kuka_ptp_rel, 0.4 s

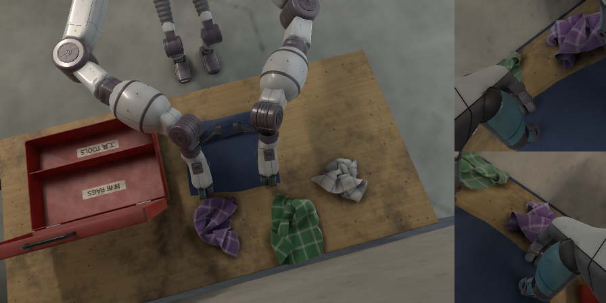R joints 122 31 -89 74 -125 66 -121, 990 -142 821, 2 -1 -100, 99 -13 2, 34, tips 21 30 154, 30 85 155, 5 86 154. L joints 112 22 -71 66 51 -65 36, 1019 71 820, 3 0 -100, -99 13 -3, 25, tips 22 -36 151, 30 -80 153, 6 -84 153. Torso joints 282. Base. Camera 1272 -104 2020, -29 6 -96, 30 95 -4

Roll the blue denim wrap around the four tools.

R: PTP_REL {A1 0.02, A2 0.38, A3 -0.05, A4 1.03, A5 -0.23, A6 0.34, A7 0.61}
R: GRIP(19.0)
R: SET_thumb({thumb_x -0.6, thumb_y 4.9, thumb_z 0.2})
R: SET_index({index_x 0.5, index_y -5.5, index_z 0.0})
R: SET_middle({middle_x 0.0, middle_y -5.2, middle_z 0.0})
L: PTP_REL {A1 -0.34, A2 0.65, A3 0.03, A4 1.39, A5 -0.33, A6 -0.32, A7 0.67}
L: GRIP(0.0)
L: SET_thumb({thumb_x 0.3, thumb_y -13.5, thumb_z -4.3})
L: SET_index({index_x -0.8, index_y 11.3, index_z -3.4})
L: SET_middle({middle_x 0.0, middle_y 8.2, middle_z -1.7})
